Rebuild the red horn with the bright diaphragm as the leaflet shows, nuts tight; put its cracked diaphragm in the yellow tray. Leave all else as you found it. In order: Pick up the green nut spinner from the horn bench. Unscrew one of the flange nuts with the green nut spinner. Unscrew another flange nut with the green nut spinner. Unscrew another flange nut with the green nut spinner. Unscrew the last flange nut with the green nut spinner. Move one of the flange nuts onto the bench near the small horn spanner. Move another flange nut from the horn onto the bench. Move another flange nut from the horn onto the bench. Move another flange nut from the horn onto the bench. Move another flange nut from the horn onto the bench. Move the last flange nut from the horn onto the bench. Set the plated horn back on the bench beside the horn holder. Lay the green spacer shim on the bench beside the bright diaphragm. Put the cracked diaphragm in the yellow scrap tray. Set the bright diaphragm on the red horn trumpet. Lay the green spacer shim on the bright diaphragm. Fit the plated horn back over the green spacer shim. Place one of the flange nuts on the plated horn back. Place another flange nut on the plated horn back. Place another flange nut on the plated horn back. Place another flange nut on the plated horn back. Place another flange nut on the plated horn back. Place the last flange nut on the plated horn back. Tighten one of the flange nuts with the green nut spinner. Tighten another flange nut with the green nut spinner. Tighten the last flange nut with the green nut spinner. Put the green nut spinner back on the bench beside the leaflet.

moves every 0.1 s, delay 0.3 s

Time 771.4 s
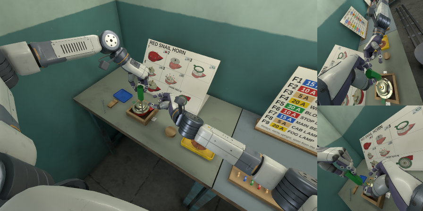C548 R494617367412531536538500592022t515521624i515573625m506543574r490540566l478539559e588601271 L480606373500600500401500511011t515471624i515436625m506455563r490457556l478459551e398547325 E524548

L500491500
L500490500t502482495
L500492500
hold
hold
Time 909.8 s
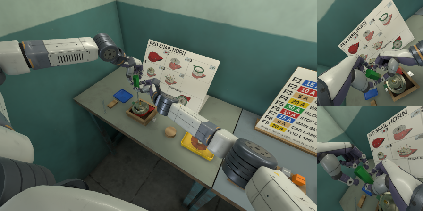C547 R474617391411531534536500593011t515530624i515565625m507545563r490542556l478542551e556591287 L473607392500600500446500416024t515480624i515426625m506457574r490460566l479461560e394543322 E524548

L500500501500445500500e536493524
L500500501500443501500
L500500500500442501500e547494525
L500501499500443501500
L500500500500443501500
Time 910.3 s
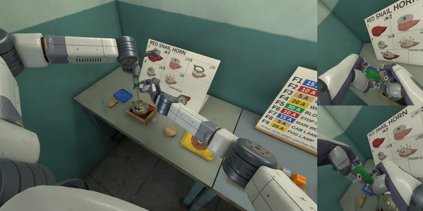C548 R474617391411531534536500593011t515530624i515565625m507545563r490542556l478542551e557591287 L473606392501600500528500404024t515480624i515426625m506457574r490460566l479461560e404540329 E524548

L500501499499442500500e546507516
L500501499499442500500e545501512
L500501499499444500500e544495509
L501499499500461500500
L501499500500483500500
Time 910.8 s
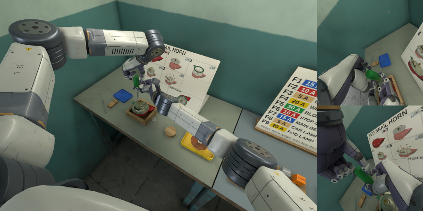C548 R474617391411531534536500593011t515530624i515565625m507545563r490542556l478542551e556591287 L472607392500600500596500473024t515480624i515426625m506457574r490460566l479461560e427541340 E524548

hold
hold
hold
hold
Rt501511497i501489497r500501500 Lt500497500i500504500
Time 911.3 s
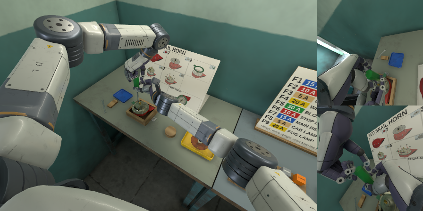C547 R474617391411531534536500593011t515530624i515565625m507545563r490542556l478542551e557591287 L473606392500600500598500519024t515480624i515426625m506457574r490460566l479461560e439540342 E524548

Rt501505499i501495499 Lt500495500i500505500
Rt500499500i500501500r500499500 Li500505500
Rt500497500i500503500r500499500 L499500500t500496500i500505500
Rt500495500i500504500 Lt500497500i500505500
Rt500492500i500507500m500499504r500500503l500499503 Lt500497500i500506500
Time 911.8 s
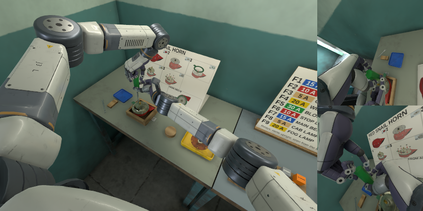C548 R474617391411531534536500593011t515529625i515566625m507545563r490543556l478542551e556591287 L473606392500600500598500518019t515477624i515430626m506457574r490460566l479461560e439540342 E524548

Rt500494500i500504500m500500506r500499503 Lt499496500i500506500
Rm500500506r500499507l501498506 Lt499500500i500502500
Rm499500506l501499503 Lt500495499i501506498m500500499l500500499
Rm499499505l500500503 Lt501490497i501510496m500500497r500500497l500500497
Rm500500502r500500502l500500502 Lt502486496i502512496l501500497
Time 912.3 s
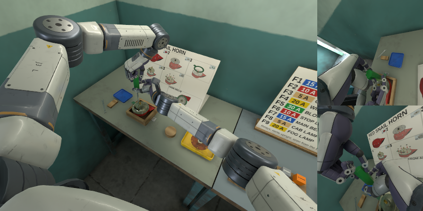C548 R474617391411531534536500593023t515521625i515573625m507545568r490541559l478541554e556591287 L473606392500600500598500518013t515474625i515436626m506457574r490460566l479461560e439540342 E524548

Rm500500502r500500502 Lm500500497r500500497
Rr500500502 Li502512497m500500497r500500497l501499498
Rl501500501 Lm500500497l501500498
L500500500500501500500m500500497r500500497l500500498
Rm500500501 L500500500500508500500t501488497m500500497r500500497l500500498e497494499
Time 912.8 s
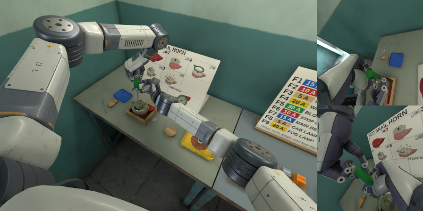C548 R474617391411531534536500593023t515520625i515573625m506544573r490541565l478540558e556591287 L472606392500600500598500518011t516473624i516437625m507457571r490460563l479461557e439540342 E524548

Rl500499501 L500500500500518500500
L500500500500533500500m500500497r500499497l500499498
L499500500500547500500
L499500500500555500500e460488488
L499500500500557500500m500499498r500499499l500499499
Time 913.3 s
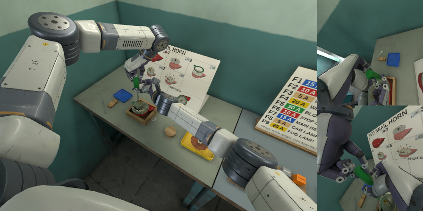C548 R474617391411531534536500593023t515520625i515573625m506544574r490541566l479539559e556591287 L472606392500600500600500501011t516472624i516437625m507456566r490460559l479460553e437538342 E524548

L500500500500556500500e455493482
L500500501500556500500
L501500500499556500500i502513496r499499499
L500500500499556500500e456509476
L500500500500552499500
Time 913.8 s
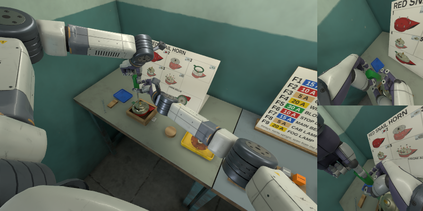C547 R474617391411531534536500593023t515520625i515573625m506544574r490541566l478539560e556591287 L472606392500600500557500418011t516472624i515437626m507455563r490458557l478459552e418533336 E524548

L500500501500548499500e472506481
L501501501500544499500
L500501501500539499500
R500501500 L500500501500536499500
L500500501500535499500
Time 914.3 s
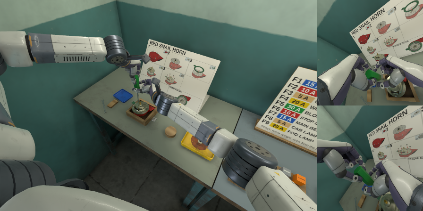C547 R474617391411531534536500593023t515520625i515573625m506544574r490541566l478539560e557591287 L473606392499600500468500405011t516473624i516437625m507455563r490458556l478458551e399537325 E524548

L500500501500536500500e501516503
L500500501500537500500
L501500500500538500500e508524509
L501500499500544500500e516525515
L500501499500550500500
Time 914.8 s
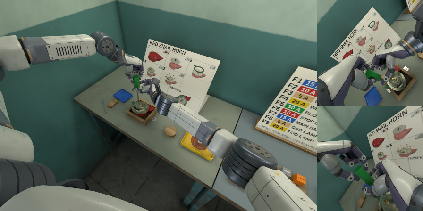C547 R473617391411531534536500593023t515520625i515573625m506544574r490541566l478539560e556591287 L473606392500600500417500444011t516473624i516437625m507455563r490458556l478458551e396541323 E524548

L500500499500555500500
L501500500500557500500
L501500499500558500500
L501500499500556501500e560497524
L500500499500540501500
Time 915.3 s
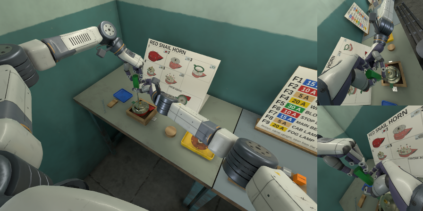C548 R474616391411531535536500593023t515520625i515573625m506544574r490541566l478539560e557591287 L473606392500600500403500524011t516473624i516437625m507455563r490458556l478458551e406551331 E524548

L500499500500518501500
hold
hold
hold
hold
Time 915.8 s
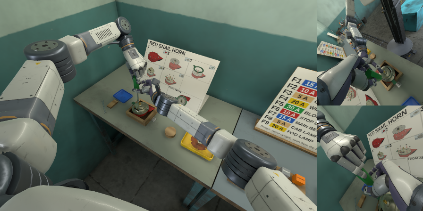C548 R473618391411531534536500593023t515520625i515573625m506544574r490541566l478539560e556591287 L473607391501600500438501578011t516473624i516437625m507455563r490458556l478458551e427552340 E524548

Rt500504500i500497500 Lt500489498i501511497r500499500
Rt500506500i500496500 Lt500496499i501505499
R500499499i500496500 Lt500501500i500499500r500501500
Rt500505500i500495500 Lt500503500i500497500r500501500
Rt500504500i500495500 Lt500504500i500495500
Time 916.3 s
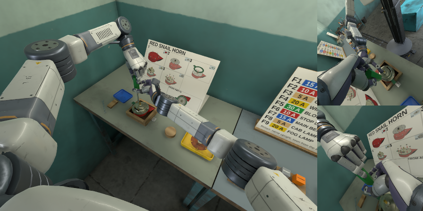C548 R473618391411531534536500593020t515522625i515572625m506544574r490541566l478539560e556591287 L473607391500600500438500578012t516473624i515437625m507455563r490457556l478458551e428552340 E524548

Rt500505500i500495500 L500500500t500508500i500490500m500501504r500500503l500501501
Rt500501500i500499500 Lt500505500i500493500m500502507r500501504l501503503
Rt500505498i501495498m500500499l501500499 Lm500502507r500501507l501502505
Rt500510497i501490497m500500497r500500497l501500497 Lm499500506l500501503
Rt501513496i502487496 Lm499499504r500500504l500500502
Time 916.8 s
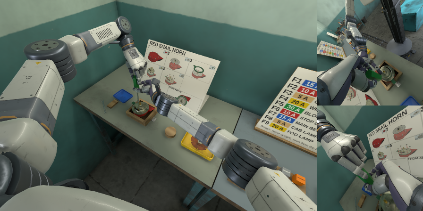C548 R474617391411531534536500593012t515528625i515567626m506544574r490541566l478539560e556591287 L473607391500600500438500578022t516479624i515428626m507456565r490459558l478459552e428552340 E524548

Ri501488497m500500497r500500497l501500497 Lt499500500m500499503l500500502
Rm500500497r500500497l501501497 Lr500500502
Rm500500497 Ll501500502
Rm500500497r500500497l500500498 L500500500500493500500m500500501l501500502
Rm500500497r500501497l500500498 L500500500500482500500r500500501
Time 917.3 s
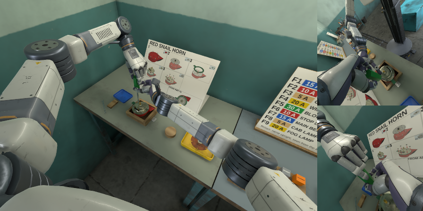C548 R474617391411531534536500593010t515530624i515565625m506544571r490540562l479539556e556591287 L473607391500600500438500578024t515481624i515426626m506457573r490459564l478461557e428552340 E524548

L499500500500466500500e462498487
Ri502488497m500500497r500501497l500501498 L498501500500453500500
R499500500 L498500500500445500500e445494474
Rm500500497r500501498l500501499 L499499500500443499500
L500499500501447499500
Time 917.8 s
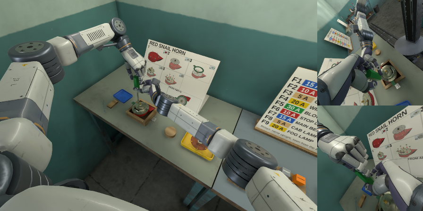C548 R473617391411531534536500593010t515530624i515565625m506544567r490541558l479540553e556591287 L473607391499600500415499553024t515481624i515426626m506457574r490459566l479461559e420552338 E524548

R500500500 L501500500501453499500e471488478
Rm500501499r499501499l500501499 L501500500501456499500
L500500501500459499500
L500500500500461500500
L500500500500462500500e499490498
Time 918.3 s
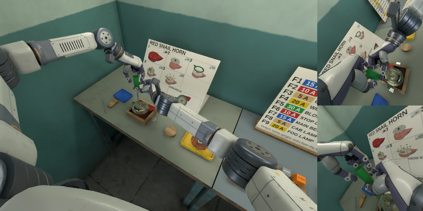C548 R473617391411531534536500593010t515530624i515566625m507544563r490542556l478541551e556591287 L473607392499600500406499465024t515481624i515426626m506457574r490459566l479461559e398548325 E524548

L500500500500461500500
L500500501500461500500e507490505
L500499501500458500500
L500499501500452500500
L500500501501447500500
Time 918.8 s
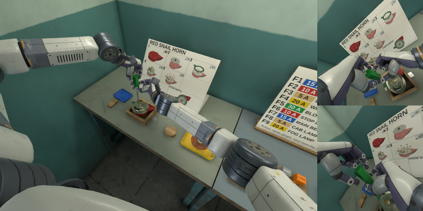C548 R473616391411531534536500593011t515530624i515566625m507545563r490543556l478542551e556591287 L473606391500600500451500413024t515481624i515426626m506457574r490459566l479461559e394542322 E524548

L500500501501445500500e539493525
L500500501500443500500
L500500501499442501500
L500501500499442501500e549502522
L500501499499442501500
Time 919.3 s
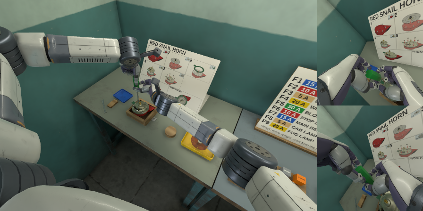C548 R473617391411531534536500593011t515530624i515566625m507545563r490543556l478542551e556591287 L472606392501600501535500407024t515481624i515426626m506457574r490459566l479461559e406540330 E524548

L500501499499442500500e546505515
L501501498499443500500e545498511
L500500499499450500500e538494507
L501499499500470500500
L500500499500489500500
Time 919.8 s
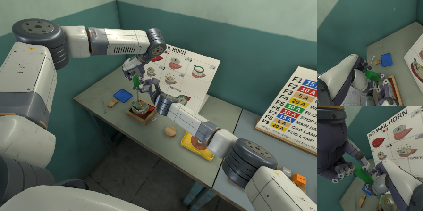C548 R473617391411531535536500593011t515530624i515566625m507545563r490543556l478542551e556591287 L472606392500600500598500481024t515481624i515426626m506457574r490459566l479461559e429540340 E524548

hold
hold
hold
hold
Rt501507498i501492498 Lt500495500i499506500
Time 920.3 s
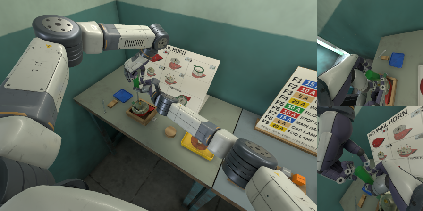C547 R473617391411531534536500593011t515530624i515566625m507545563r490543556l478542551e556591287 L472606391500600500598500519024t515481624i515426626m506457574r490459566l479461559e439539342 E524548

Rt500502500i500498500
Rt500499500i500502500 Li500506500
Rt500497500i500504500 Lt500496500i500507500
Rt500494500i500506500m500500501r500500501l500500501 Li501507500
Rt500493500i500506500m500499505r500498504l500499504 Lt500496500i501507500
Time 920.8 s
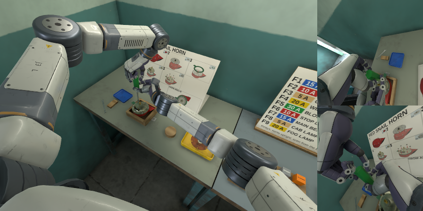C548 R473617391411531534536500593012t515529624i515566626m507545563r490543556l478542551e556591287 L472606391500600500598500518018t515477624i515431626m506457574r490459566l479461559e439539342 E524548

Ri500503500m500498507r500499504l501497504 Lt500499500i500503499
Rm500498508r500498506l501499504 Lt501494499i501507498m500500499r500500499l500500499
Rm500500506 Lt501489497i501511496m500500497r500500497l500500497
Rm500500504r500500504l500500502 Lt501486496i502513496l501500497
Rr500500502l500500502 Lm500500497r500500497
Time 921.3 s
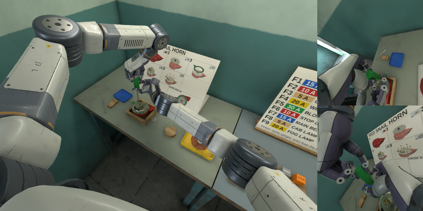C547 R473617391411531534536500593022t515521624i515573625m507543568r490541560l478540554e556591287 L472606391500600500598500518013t515475625i515437626m506457574r490459566l479461559e439539342 E524548

Rr500500502 Lt501486497i502513496m500500497r500500497l501499498
Rm500500501r500500502l501500502 Lm500500497l501500498
Lm500500497r500500497l500500498
L500500501500503500500m500500497r500500497l500500498
Rl500499501 L500500501500512500500
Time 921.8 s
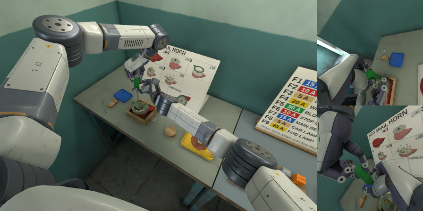C548 R473617391411531534536500593022t515521624i515573625m507543573r490540565l478540558e556591287 L472607391500600500598500518012t515474624i515438625m507456570r490460562l479461555e439539342 E524548

L499500501500524500500m500500497r500499497l500499498
R500500500 L499500500500539500500e476488494
L499500501500550500500t501487497m500500497
L499500501500555500500
L500500501500557500500m500499498r500499499l500499499e456493484
